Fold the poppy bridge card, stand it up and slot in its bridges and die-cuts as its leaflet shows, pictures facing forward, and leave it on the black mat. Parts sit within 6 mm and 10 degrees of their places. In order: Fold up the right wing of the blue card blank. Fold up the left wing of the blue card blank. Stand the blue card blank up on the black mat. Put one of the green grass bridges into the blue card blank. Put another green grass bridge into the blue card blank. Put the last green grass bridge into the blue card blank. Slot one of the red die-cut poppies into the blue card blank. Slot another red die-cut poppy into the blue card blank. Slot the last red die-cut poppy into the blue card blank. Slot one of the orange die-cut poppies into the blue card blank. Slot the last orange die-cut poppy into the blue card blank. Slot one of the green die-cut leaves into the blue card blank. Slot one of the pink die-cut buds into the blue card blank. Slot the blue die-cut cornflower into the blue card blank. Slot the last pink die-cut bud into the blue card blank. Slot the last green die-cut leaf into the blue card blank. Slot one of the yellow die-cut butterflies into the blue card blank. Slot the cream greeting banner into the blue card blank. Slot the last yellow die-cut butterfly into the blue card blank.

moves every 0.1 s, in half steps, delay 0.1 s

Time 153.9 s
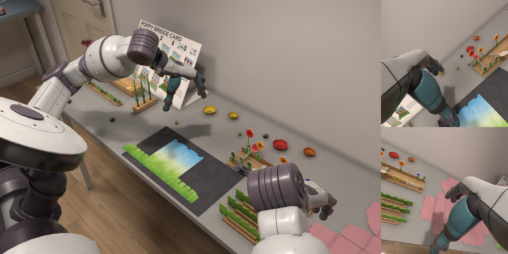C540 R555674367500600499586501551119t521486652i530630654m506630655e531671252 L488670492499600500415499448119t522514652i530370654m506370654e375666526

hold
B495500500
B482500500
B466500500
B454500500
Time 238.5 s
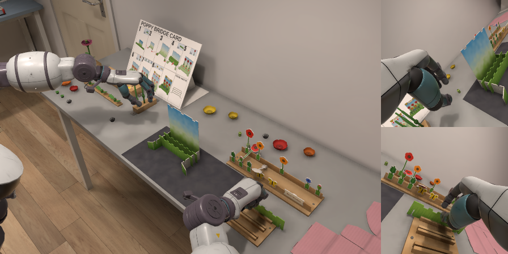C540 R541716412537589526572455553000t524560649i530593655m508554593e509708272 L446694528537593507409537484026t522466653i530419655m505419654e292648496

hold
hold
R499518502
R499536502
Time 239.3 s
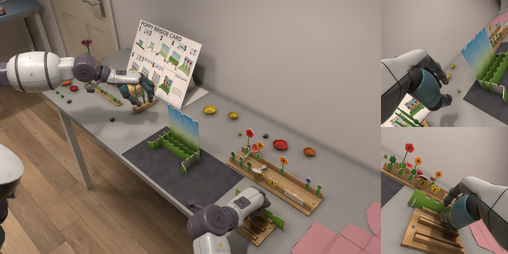C540 R542724411537589526572455553000t524560649i530593655m508554593e507712270 L446694528537593507409537484026t522466653i530419655m505419654e292648496

hold
Rt502508496i500496499
Ri500497500
Rt502508496
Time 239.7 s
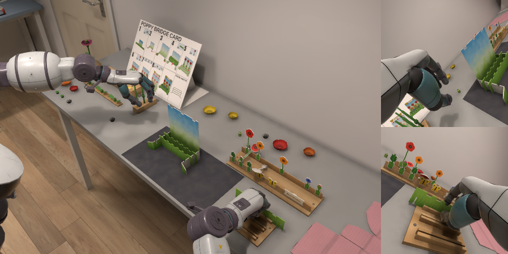C540 R542725411537589526572455553000t524564647i530591655m508554593e506713270 L446694528537593507409537484026t522466653i530419655m505419654e292648496

Rt502508496i500498501
Rt502508495
Rt502508495i500497500
Rt502507496i501496499
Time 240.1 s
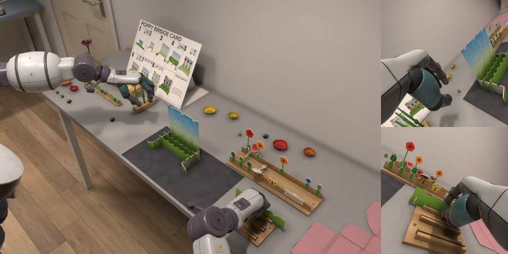C540 R542725411537589526572455553000t527573642i530589656m508554593e506712270 L446694528537593507409537484026t522466653i530419655m505419654e292648496

Ri500495499
Rt501504498
hold
Rt500503499
hold
R500498500t499503499
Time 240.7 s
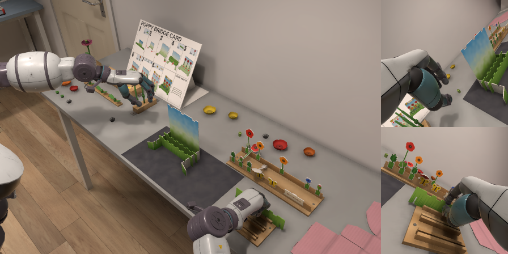C540 R542725411537589526572455553000t527575642i530588655m508554593e506712270 L446694528537593507409537484026t522466653i530419655m505419654e292648496

R498484499e507488500
R493466500e512480507
R477446500e513480512
R455436506e514484525
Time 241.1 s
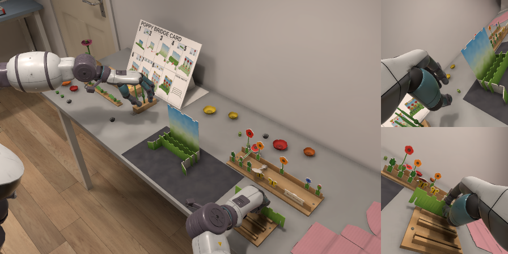C540 R541720411537589526572455553000t527575642i530588655m508554593e508710270 L446694528537593507409537484026t522466653i530419655m505419654e292648496

R437456527e511500551
R426484552e508516579
R421498565e505524594
R418498566e499522597
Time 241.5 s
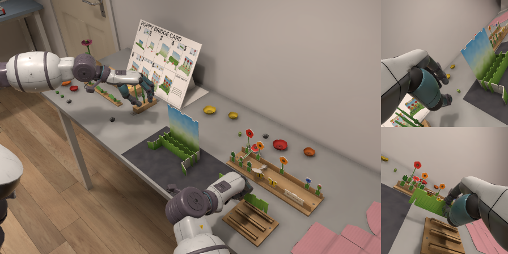C540 R526712419537589526572455552000t527575642i530588655m508554593e510710280 L446694528537593507409537484026t522466653i530419655m505419654e292648496

R419498564e497520598
R419498564e493518600
R420498563e488518599
R420498563e484514598
